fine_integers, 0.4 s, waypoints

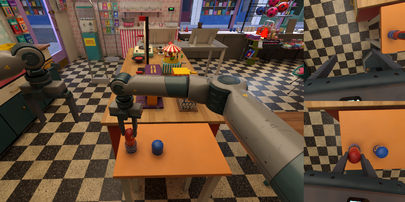R 600 106 120, 0 0 -100, -15 -99 0, 45. L 576 376 230, 0 0 -100, 0 -100 0, 128. Base. Camera 144 3 628, 82 0 -58, 0 -100 0
60041,10615,11968,31290,-2359,59,4483,57563,37583,22965,31405,10,-40,12800,0,0,0

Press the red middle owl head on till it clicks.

60071,10647,7409,31304,-2365,63,3321,57558,37589,22967,31413,9,-50,12800,3,-1,0
